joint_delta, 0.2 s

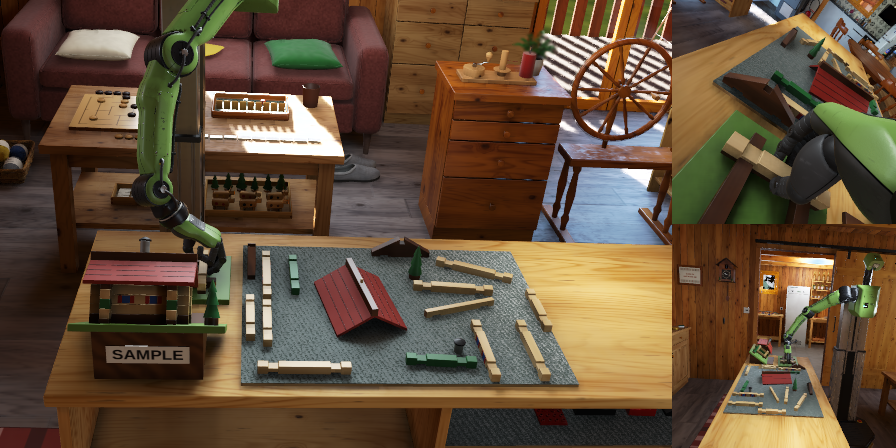R joints -53 45 42 48 45, -29 -557 38, 0 0 -100, 100 0 0, 13, tips 15 32 124, 24 61 125, 7 61 125, -10 42 56. Torso joints 891. Base. Camera 50 -2123 1036, 11 87 -49, 99 -9 8

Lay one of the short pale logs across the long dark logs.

R501499499500500502t500498500i500502500m500502500r500499501 B500500500
